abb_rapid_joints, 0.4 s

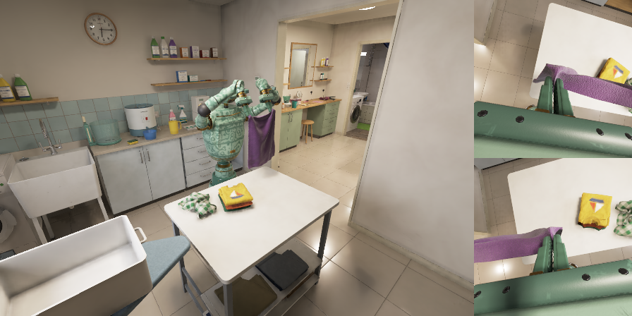R joints 129 26 -73 92 144 -138 -61, 495 -117 1319, 50 -1 -86, -1 -100 1, 4. L joints 128 25 -71 92 143 -138 -60, 495 104 1318, 51 -1 -86, 0 -100 1, 4. Torso joints 317. Base. Camera 1612 -1098 1637, -72 57 -40, 62 78 -2
T_ROB_R: MoveAbsJ [128.7,26.2,-72.5,92.3,143.9,-138.5,-60.8], vmax, fine, tool0;
T_ROB_R: g_MoveTo 4.2;
T_ROB_L: MoveAbsJ [127.9,24.7,-71.4,91.8,142.8,-137.8,-60.0], vmax, fine, tool0;
T_ROB_L: g_MoveTo 4.5;
Set_torso [317.3];
Set_base [0.0,0.0,0.0];

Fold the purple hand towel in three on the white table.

T_ROB_R: MoveAbsJ [129.5,26.5,-72.8,93.2,144.6,-138.4,-60.0], vmax, fine, tool0;
T_ROB_R: g_MoveTo 3.7;
T_ROB_L: MoveAbsJ [128.7,25.1,-71.7,92.7,143.5,-137.7,-59.2], vmax, fine, tool0;
T_ROB_L: g_MoveTo 3.5;
Set_base [-23.7,0.0,0.0];
